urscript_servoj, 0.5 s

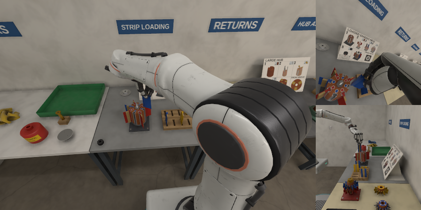R joints -30 4 103 -63 73 62, 599 159 289, 4 -6 -100, 81 -58 7, 0, tips 21 55 176, 33 78 178, 8 74 177, -14 60 80, -31 60 73. Torso joints 505. Base. Camera 23 150 756, 72 -6 -69, -9 -100 0
servoj([-0.5176, 0.0721, 1.7984, -1.1010, 1.2679, 1.0777])
rq_move(255)
set_thumb([0.021, 0.055, 0.176])
set_index([0.033, 0.078, 0.178])
set_middle([0.008, 0.074, 0.177])
set_ring([-0.014, 0.060, 0.080])
set_little([-0.031, 0.060, 0.073])
set_torso([0.505])
set_base([0.000, 0.000, 0.0000])

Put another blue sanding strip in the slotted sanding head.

servoj([-0.5260, 0.0739, 1.8200, -1.0942, 1.2398, 1.1060])
set_thumb([0.024, 0.076, 0.168])
set_index([0.031, 0.065, 0.173])
set_middle([0.008, 0.064, 0.172])
set_ring([-0.014, 0.060, 0.079])
set_base([0.000, 0.000, -0.0004])
